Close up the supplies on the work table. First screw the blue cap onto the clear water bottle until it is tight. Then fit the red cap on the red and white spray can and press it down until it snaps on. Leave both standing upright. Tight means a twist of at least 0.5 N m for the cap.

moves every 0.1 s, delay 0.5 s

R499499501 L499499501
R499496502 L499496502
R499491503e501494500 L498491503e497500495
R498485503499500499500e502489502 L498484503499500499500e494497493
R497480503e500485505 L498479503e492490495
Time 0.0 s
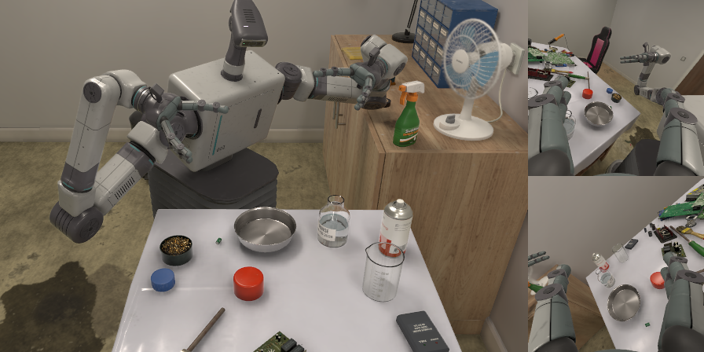C532 R467619487587529459451540423126t500425646i512574647m488574647e378686496 L550615543427507432433472569126t500575645i512426647m488426647e601666661

R498477503e498479505 L498477503e492486495
R499473502e497473503 L499473502e492483493
R499474501e496474504 L500475501e492483494
R500478501e497478506 L500478500e492482496
R500478501e497479506 L500478501e492482498
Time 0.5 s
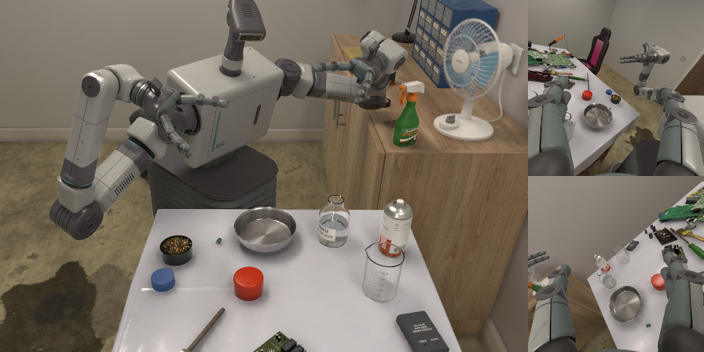C532 R467614488587528459451540422126t500425646i512574647m488574647e379681497 L549609544427507432433473569126t500575645i512426647m488426647e599664660

R500477501e497478506 L500478501e492481498
R500477501e496478506 L500478501e492480498
R500478501e496479506 L499478501e492480498
R500480501e497480507 L500479501e492481499
R500478501e496478506 L501478501e492481498
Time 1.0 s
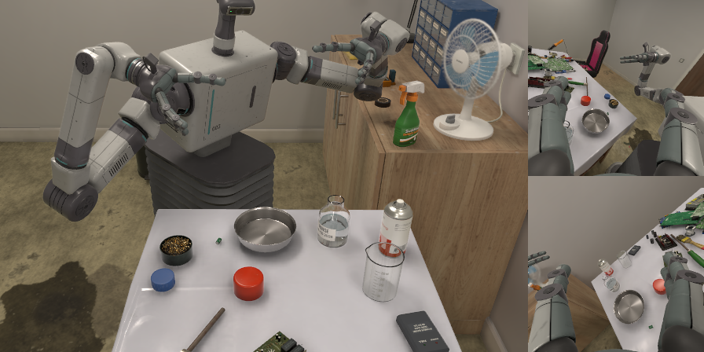C532 R466599488587528459451540422126t500425646i512574647m488574647e377668499 L549595544427507432433473569126t500575645i512426647m488426647e594654658

R500478501e496477505 L500478501e493480498
R500478501e496478504 L500479501e493480498
R500480501e497479504 L500481501e493482498
R500480501e496479504 L501480501e493482497
R500480501e496479504 L501480501e494483497
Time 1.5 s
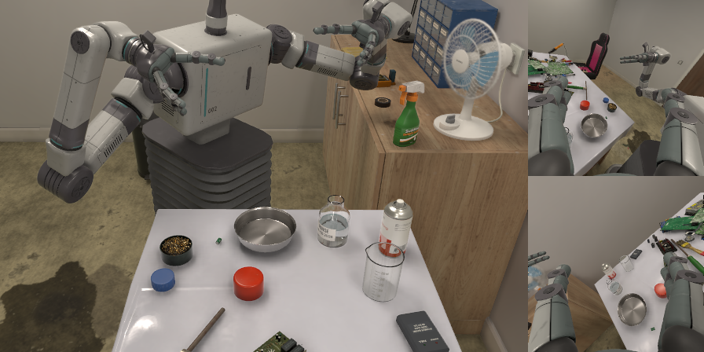C532 R467589488587528459451540422126t500425646i512574647m488574647e375656502 L549584544427507432433473569126t500575645i512426647m488426647e590643657

R500481501e497480504 L500481501e494483498
R500480500e497479503 L500481500e494483497
R500482501e497481503 L500483500e493485497
R501484501500500501500e497482504 L501484501e493486497
R501488501e499486507 L501488501e492488499
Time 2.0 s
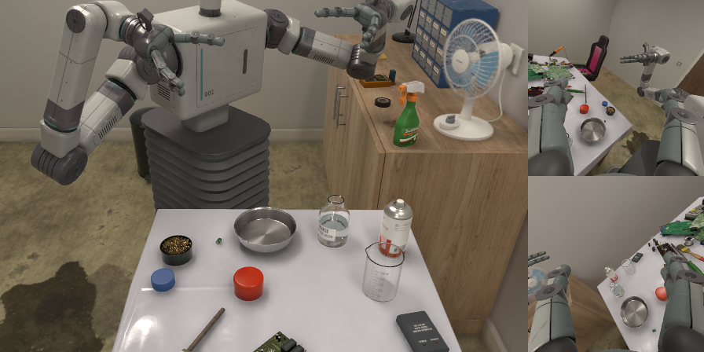C532 R467577488587528459451540422126t500425646i512574647m488574647e373645505 L550573544427507432433473569126t500575645i512426647m488426647e587633656

R501492501e499492505 L501493501501500501500e494494497
L500497501
hold
hold
R499497501
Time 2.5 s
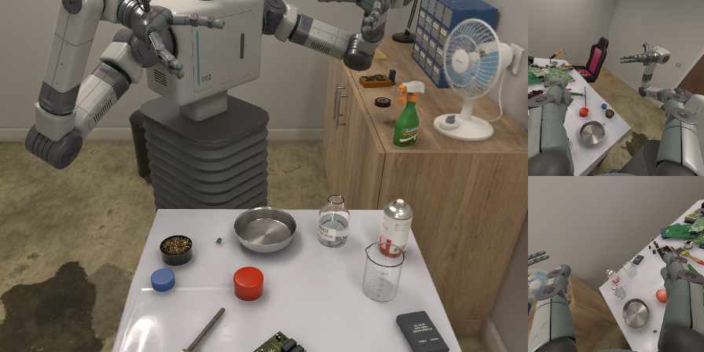C532 R467570488587529459451539422126t500425646i512574647m488574647e372635507 L550566543427507432433473569126t500575645i512426647m488426647e583624656

hold
R498500502501500501500t500504500i500496500m500496500 L499501502499499499500t500495500i500505500m500505500
R497508502503501503500t500510500i500490500m500490500 L501509500500498498500
R495519500505501505500t500512500i500489500m500489500 L503521497500496497500t500495500i500505500m500505500
R492531496508502508500t500510499i500489499m500489499 L504535495500494496500t500495502i500504501m500504501
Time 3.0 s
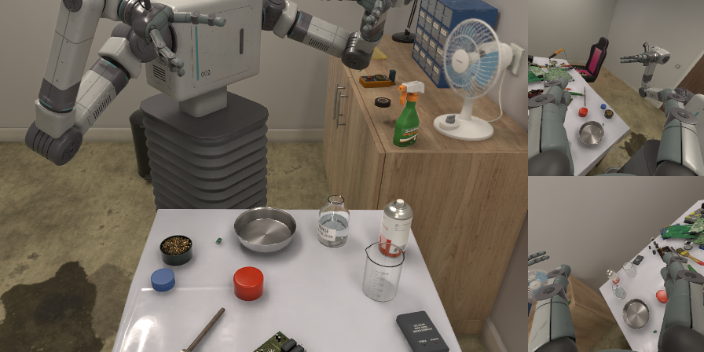C532 R468570487587529459451539423126t500425646i512574647m488574647e372634508 L550566543427507432433472569126t500575645i512426647m488426647e582624655

R489539492510504511500t500508499i500489499m500489499 L503545493500492496500t500501500i500501500m500501500
R488541490511504512500t500506500i500489500m500489500 L501547493500493496500t500497501i500503501m500503501
R487544488511504512500t500505500i500495500m500495500 L500550493501493495500t500489502i500509502m500509502
R488544487511505511500t500506500i500494500m500494500 L499549492501494495500t500501499i500499499m500499499
R488544487511505511500t500507500 L498549491500495495500t500503499i500497499m500497499
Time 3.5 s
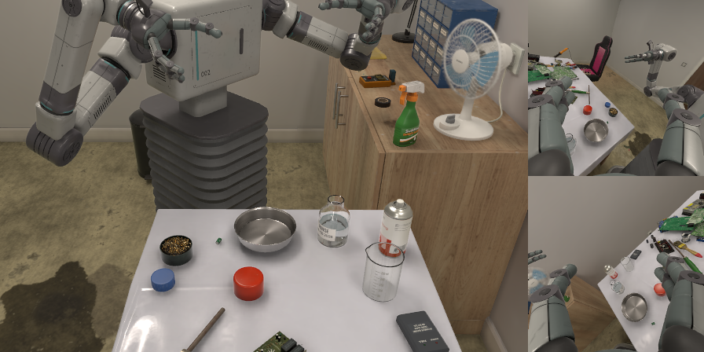C532 R465581486582541461445542428104t500438646i512560647m488560647e371638511 L552578541433511427427475563119t500568647i512433647m488433647e581628659

R489543487511505511500t500503501i500493500m500493500 L498549490500495495500t500506498
R489544487511505511500t500498500i500499500m500499500 L497549490500496495500
R489544487510505512500t500502500 L497548489500497495500
R490543487510505512500 L498548489500497494500
R490543488510505512500 L500548488500498494500
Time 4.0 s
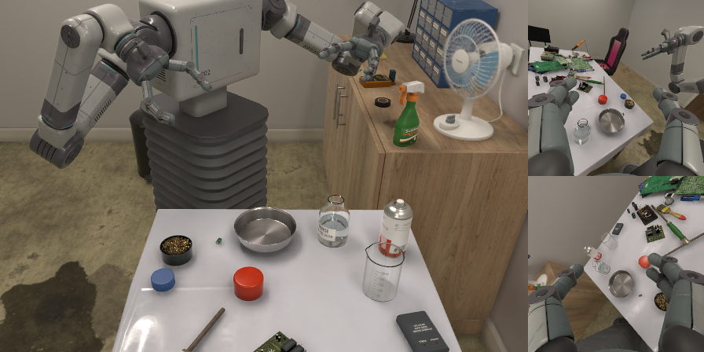C532 R459604479570562465432543441086t500447645i512550646m488550646e367643519 L552603536442516420419481555115t500567647i512435647m488435647e576637668

R490544488510506512500 L502549487500499495500
R490544487509506512500 L503549488500500495500e492510493
R491544487509506513500e497493495 L505548489500500495500
R490544488509506513500 L507549490500500495500
R490543488509506513500 L509549492500500496500
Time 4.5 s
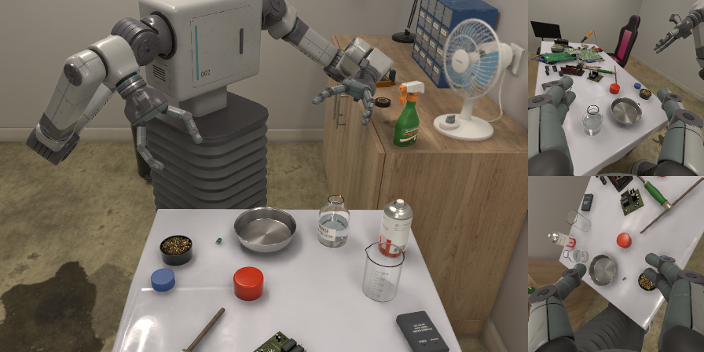C532 R452632471549583475417536457082t500450646i512549646m488549646e362643524 L551633528448522417414490551119t500569646i512433647m488433647e570645670

R490543488509506513500 L510548494499500497500
R491543487508506513500e505490486 L510549495499501497500
R491545488507506513500e508493486 L509550495
R491544489507506512500e510496487 L508547493
R491545490506505511500e511501490 L504548490499499499500
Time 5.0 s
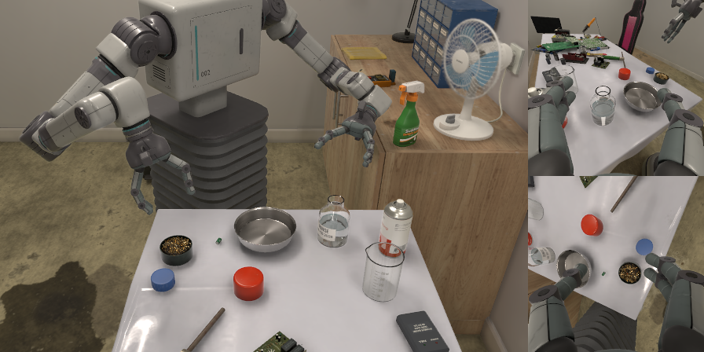C532 R447655465528595486407523471082t500450646i512549646m488549646e360639521 L554658522450525417414497551119t500569646i512433647m488433647e564651665

R493541492504504508500 L499541487
R497529497501502504500 L495525487
R499517500500501502500 L494510489
R500505501 L497501495
R500500502
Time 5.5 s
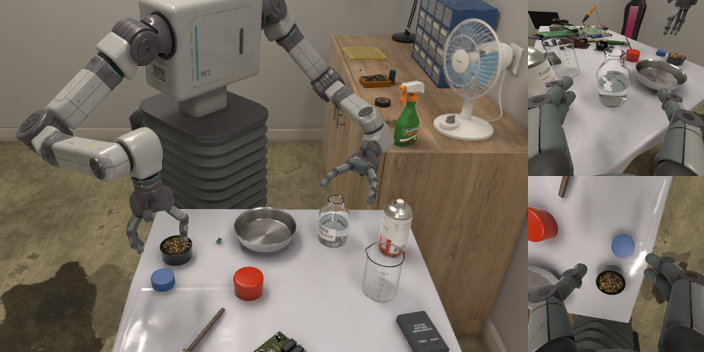C532 R441680458504600499401504484082t500450646i512549646m488549646e364636515 L558685518450525417414500552119t500569646i512433647m488433647e557658657

hold
hold
hold
hold
R500496502 L500497502
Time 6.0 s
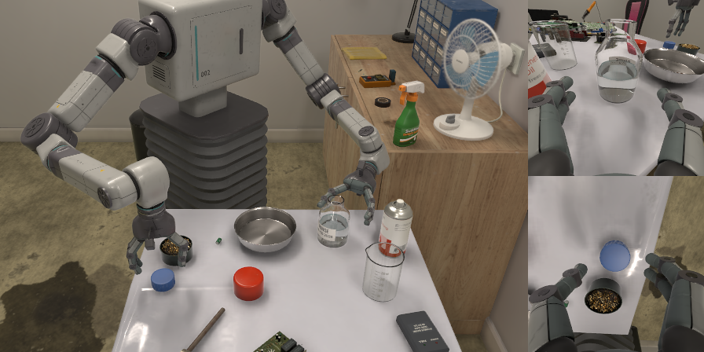C532 R440690456500600500401500486082t500450646i512549646m488549646e366637514 L556693513451525417414501551119t500569646i512433647m488433647e554660651

hold
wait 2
R500503502i500498500m500498500 L497499498t500498500
R501509502t500504500i500495500m500495500 L494500494t500495500i500504500m500504500
R502517502t500505500 L491501488t500495500
R502522501i500495500m500495500e506510504 L488502483500500501500i500504500m500504500
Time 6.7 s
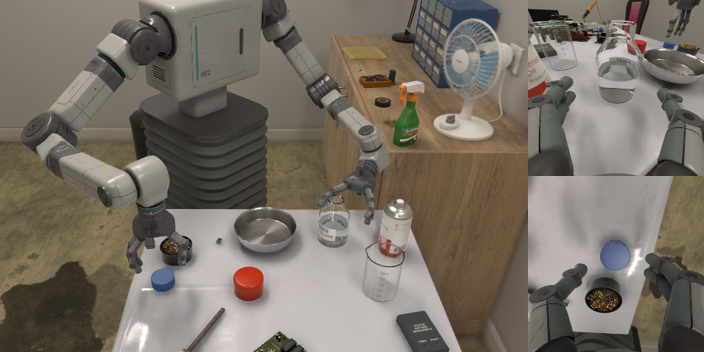C532 R440689457500600500401500486082t500450646i512549646m488549646e366637514 L557692513451526417414501551119t500569646i512433647m488433647e554660652

R500519501i500495500m500495500e505510504 L487502480t500498500i500504500m500504500
R500512501t500502500i500495500m500495500 L487502481t500498500i500504500m500504500
R500505501t500502500i500495500m500495500 L490501487t500498500i500504500m500504500
Rt500504500i500495500m500495500 L495499492t500497500i500504500m500504500
R500498502t500504500i500495500m500495500 L497499497t500497500i500504500m500504500
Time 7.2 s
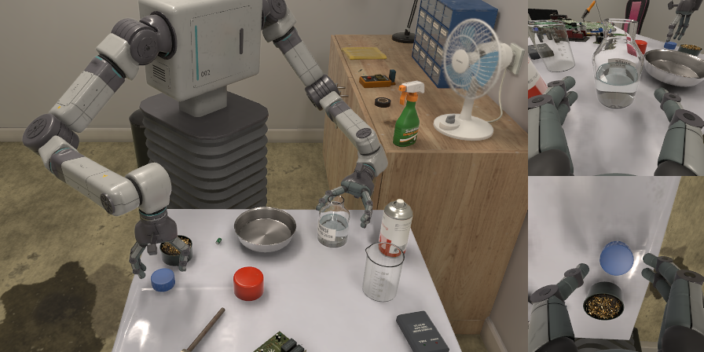C532 R441697457500600500401500486073t500454646i512544646m488544646e367639515 L553693508450525417414500551110t500564646i512437647m488437647e552660647

Rt500505500i500495500m500495500 Lt500497500i500504500m500504500
Rt500505500i500495500m500495500 Lt500497500i500504500m500504500
Rt500505500i500495500m500495500 Lt500497500i500504500m500504500
Rt500505500i500495500m500495500 Lt500497500i500504500m500504500
Rt500505500i500495500m500495500 Lt500497500i500504500m500504500
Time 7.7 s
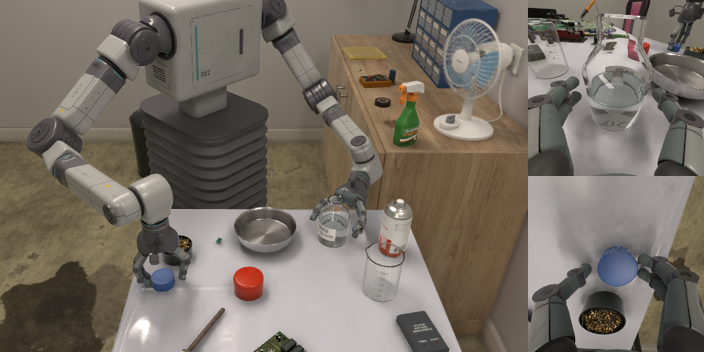C532 R441700457500600500401500486062t500458646i512537646m488537646e368641516 L548694501450525417414500551100t500560646i512442647m488442647e550660640

Rt500505500i500495500m500495500 Lt500497500i500504500m500504500
Rt500503500i500498500m500498500 Lt500497500i500504500m500504500
Rt500509498i500495499m500494499 Lt500496500i500504500m500504500
Rt500514497i500491498m500490498 Lt500496500i500504500m500504500
Rt500515496i500489497m500489497 Lt500496500i500504500m500504500
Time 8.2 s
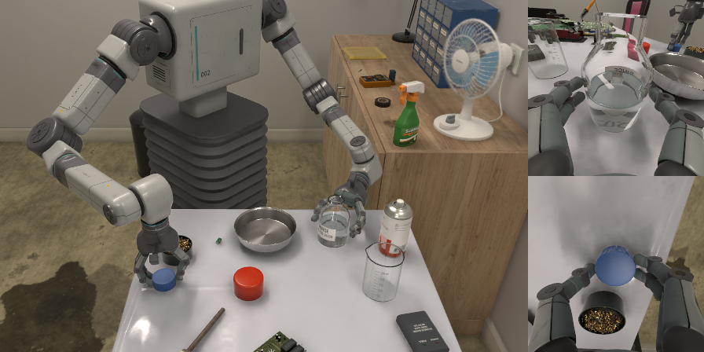C532 R441700457500600500401500486049t500464646i512530647m488530647e368641516 L548694501450525417414500551088t500554646i512450647m488450647e550660640

Rt500516496i500488497m500487497 Lt500496500i500505500m500504500
Lm500505500
Rt500515497 Lt500497500i500505500m500499500
Lt500497500i500503500m500503500
R500493502 Lt500490500i500507500m500507500
R500487501 Lt500485499i500511499m500512499
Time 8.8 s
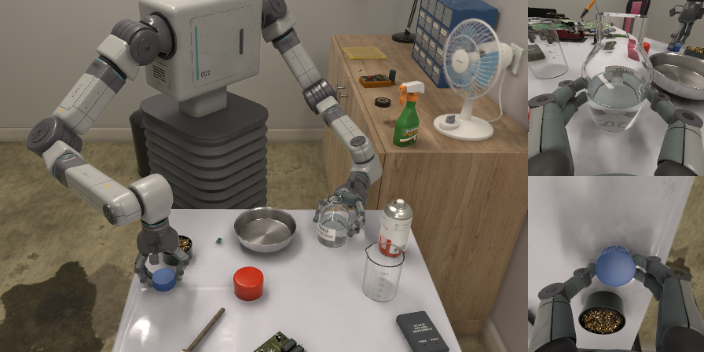C532 R441700457500600500401500486047t500466645i512530646m488530647e368641516 L548695501450525417414500551078t500549646i512454647m488454647e550660640

R504476501
R510465500500498500500 Lt500484499i500513499m500513499
R522464499500493500500e516496484
R534468498500487500500e528500480
R542476498500483500500e535503479
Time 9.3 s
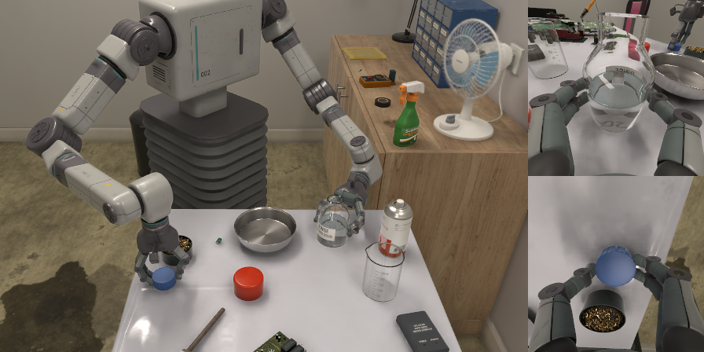C532 R441697457500600500401500486047t500466645i512530646m488530647e367640516 L548695501450525417414500551074t500548646i512456647m488456647e550660640

R543482498500482500500e536499479
R543487498500482500500e535495479
R544488497500482499500
R544490499500482499500
R545490500499482499500e540494486
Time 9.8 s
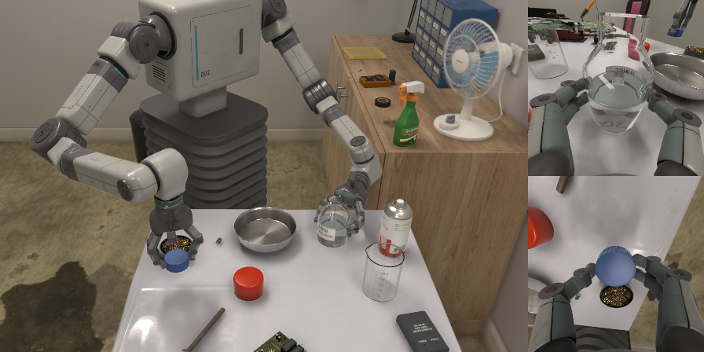C532 R457682455500600500406500466047t500466645i512530646m488530647e377638507 L548695501450525417414500551074t500547646i512457647m488456647e550660640

R545489504499482500500e538491487
R543489508500482500500
R541490514500482499500
R541489518499482499500e532492494
R538489523499482500500e529491495
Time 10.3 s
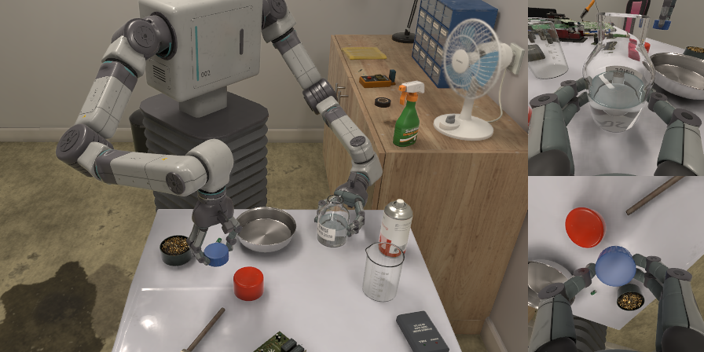C532 R482677454500600500423500436047t500466645i512530646m488530647e397636497 L548694501450525417414500551074t500547646i512457647m488456647e550660640

R535489526500482500500
R532490530500482499500
R530489533500482499500e523491498 L500498501
R530489536500482500500e524491498
R530489535500482500500e526491500
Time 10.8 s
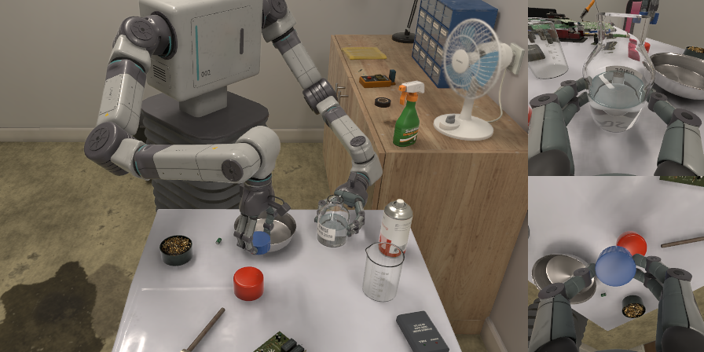C532 R504672462500600500449500414047t500466645i512530646m488530647e415632493 L548695501450525417414500551074t500547646i512457647m488456647e550660640

R529492535500482500500e526490500
R530490535500482499500
R528492532501484500500
R527493529501486500500
R521495521500490500500
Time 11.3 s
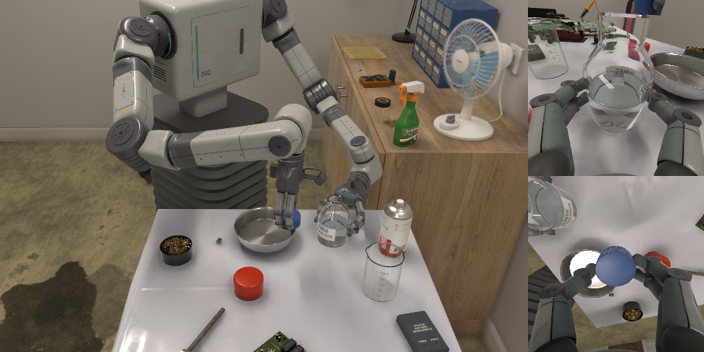C532 R519668478500600500478500402047t500466645i512530646m488530647e428629493 L548695501450525417414500551074t500547646i512457647m488456647e550660640

R513498512
R506499506500499499500
hold
hold
R499498500500500500500
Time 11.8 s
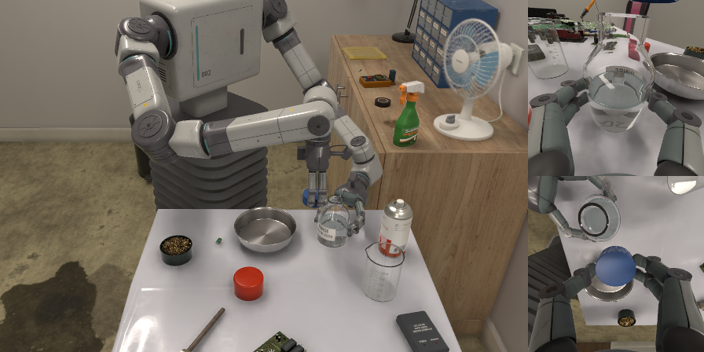C532 R535664494500600500506500400047t500466645i512530646m488530647e442625495 L549695501450525417414500551074t500547646i512457647m488456647e550660640

hold
R501499502
R506499503501500500500
R514499505503500500500
R522500507505500501500
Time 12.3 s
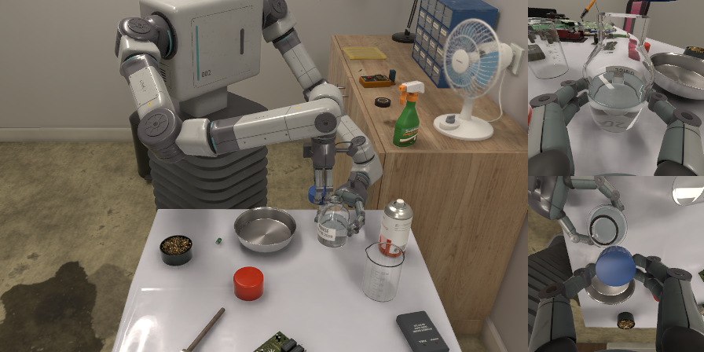C532 R536664494500600500507500400047t500466645i512530646m488530647e443625496 L548695501450525417414500551074t500547646i512457647m488456647e550660640

R524501508506500501500
R518502507505500500500
R510503504503500500500
R503503501502500500500
R500504501502500499500
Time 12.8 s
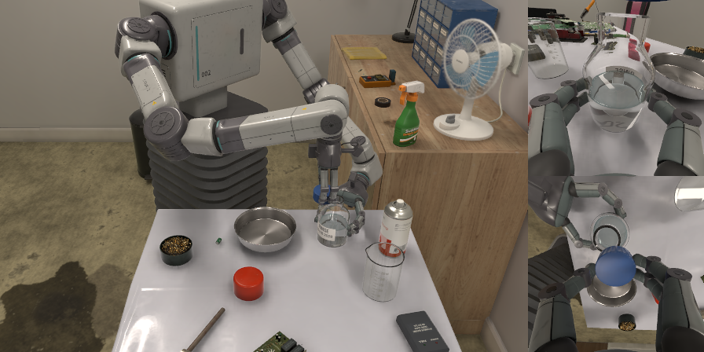C532 R543665496499600506507506400047t500466645i512530646m488530647e449624498 L548695501450525417414500551074t500547646i512457647m488456647e550660640

R499503501
R499502502
R499500504498500500500
R499500506495500500500
R499500505491500499500
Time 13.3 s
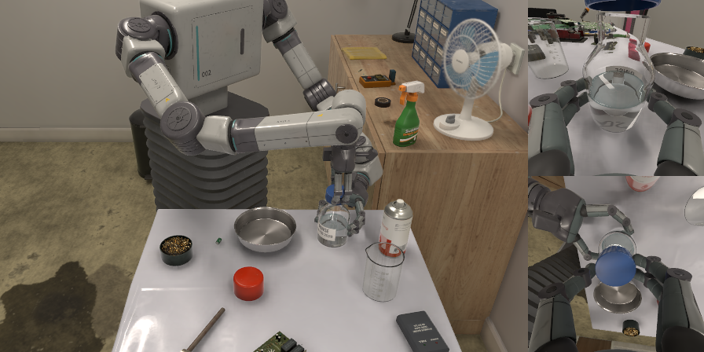C532 R547668498499599512507512401047t500466645i512530646m488530647e455624501 L549695501450525417414500551074t500547646i512457647m488456647e550660640

R499500503491500499500
R499501501495500500500
R499501500
hold
hold
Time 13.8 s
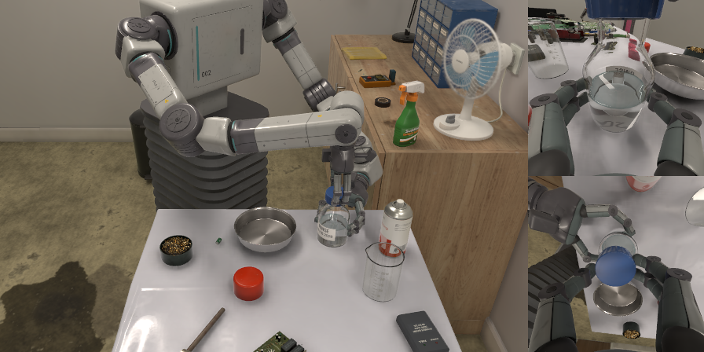C532 R547669499500600505507505400047t500466645i512530646m488530647e454625501 L549695501450525417414500551074t500547646i512457647m488456647e550660640

hold
hold
hold
hold
R498499500
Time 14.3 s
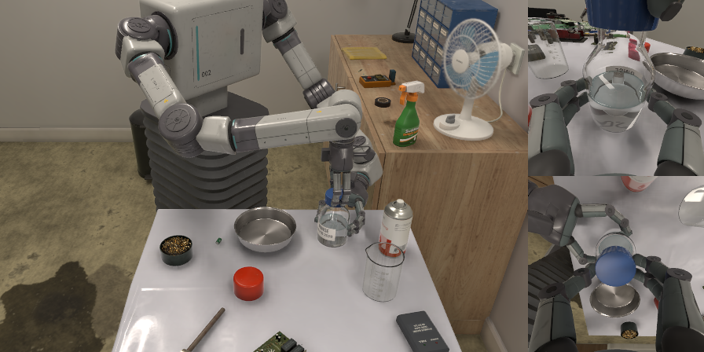C532 R547670499500600500507500400047t500466645i512530646m488530647e454625500 L549695501450525417414500551074t500547646i512457647m488456647e550660640

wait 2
R499501501
R499504501
R499505501
R499504501500503500500e502505504
R499502501500521500500e502507505
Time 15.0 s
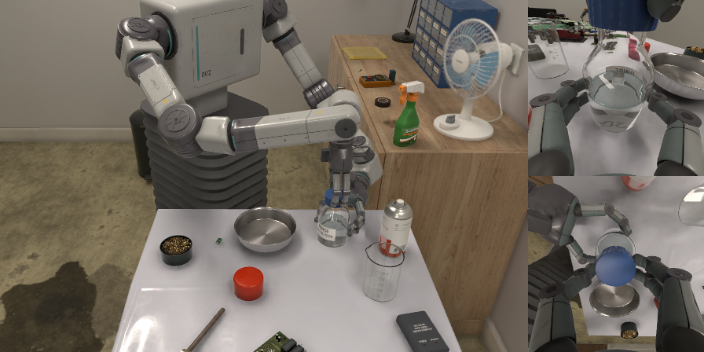C532 R547670499500600500507500400047t500466645i512530646m488530647e453625500 L549695501450525417414500551074t500547646i512457647m488456647e550660640

R498501501500541500500
R498501501499550500500
R498501501500552500500e502509507
R498500501500552500500
R498500501500552500500e502502502
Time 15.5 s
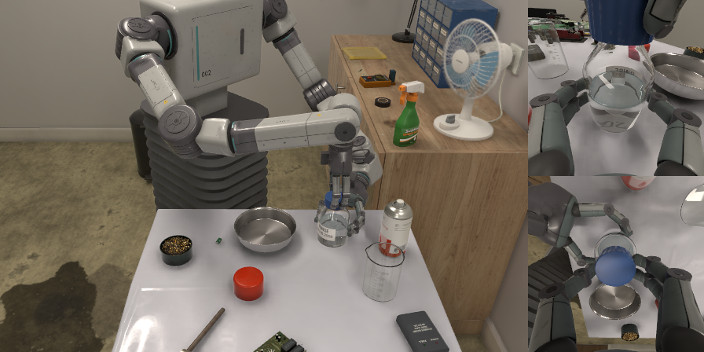C532 R547672499500600500501500400047t500466645i512529646m488530646e453627501 L548694501450525417414500551074t500547646i512457647m488456647e550660640

R498501502500553500500
R498500502500552500500e502500501
R499500502500552500500
R499501501500551500500e502500501
R499500502500552500500e502497499
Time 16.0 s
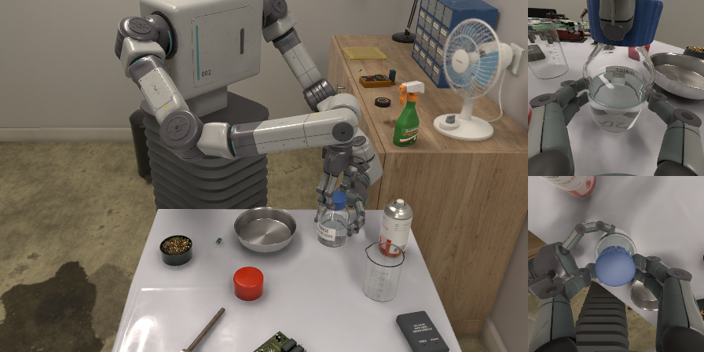C532 R547672499500600500415500447047t500466645i512529646m488530646e454630503 L548694501450525417414500551074t500547646i512457647m488456647e550660640

R499500502500553500500
R499500501500552500500e502500501
R499500501500550500500
R499500501500552501500
R499500502500552501500e503497500
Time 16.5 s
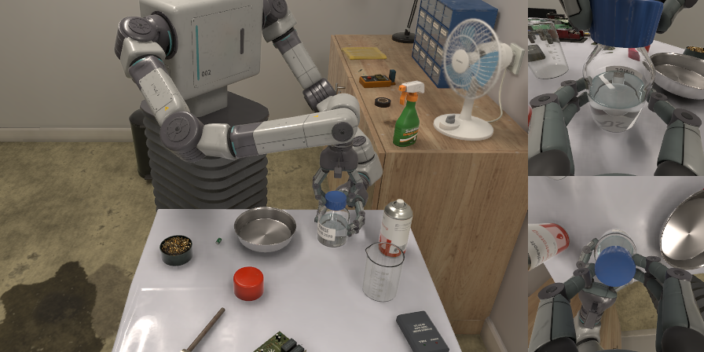C532 R547672500501600500405500530047t500466645i512529646m488529646e454630503 L548695501450525417414500551074t500548646i512457647m488456647e550660640

R500500502500551500500
R500500501500551500500e502498500
R499500501500552500500e502498500
R499500501500552500500
R499500501500552500500e502499501
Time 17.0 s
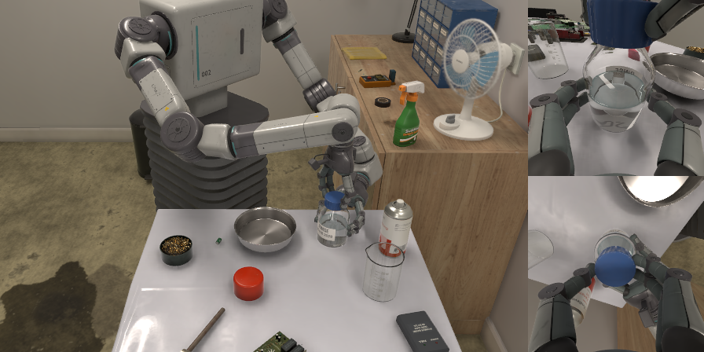C532 R547672500500600500480500598047t500465645i512529646m488529646e454630504 L548694501450525417414500551074t500548646i512457647m488456647e550660640

R499500501500551500500
R499500500500551500500
R499500500500547500500
R499500501500530500500
R499500501500511500500
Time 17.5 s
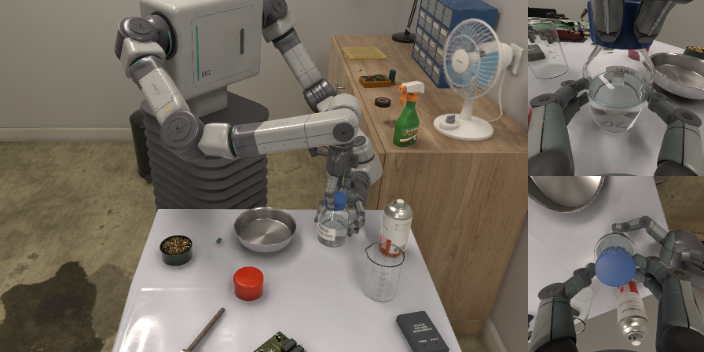C532 R547673500500600500562500578047t500466645i512529646m488529646e454630504 L548695501450525417414500551074t500548646i512457647m488456647e550660640

hold
hold
R499499501t500512498i500492499m500491498
R499498501500498500500t500504500i500497500m500497500
Rt500499500i500501500m500501500
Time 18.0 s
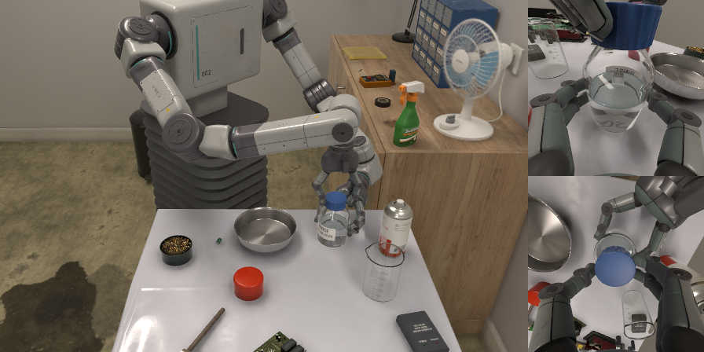C532 R548673499501600500599499515047t500466645i512529646m488529646e455632505 L549694501450525417414500551074t500548646i512457647m488456647e550660640

Rt500499500i500501500m500501500
R499498501500499500500t500498500i500502500m500502500
R499498501500494500500t500498500i500502500m500502500
R499498501500477500500t500494500i500507500m500507500
R499498501500459500500t500493500i500509500m500510500
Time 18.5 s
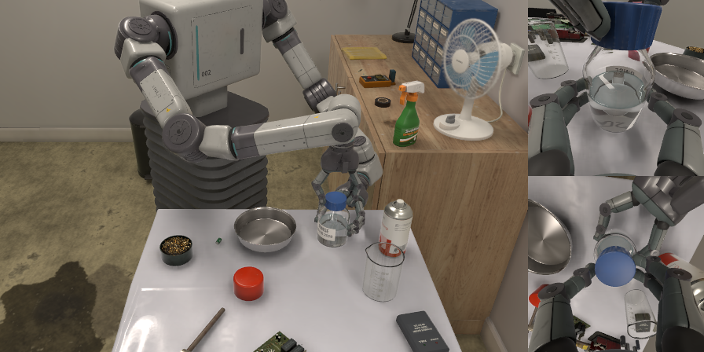C532 R548672499501600500599499516048t500465646i512530647m488530647e455632505 L548694501450525417414500551074t500548646i512457647m488456647e550660640

R499498501500449500500t500496500i500508500m500508500
R499499502500447500500
R499499502500447500500
R498498501500445500500
R499498501500445500500
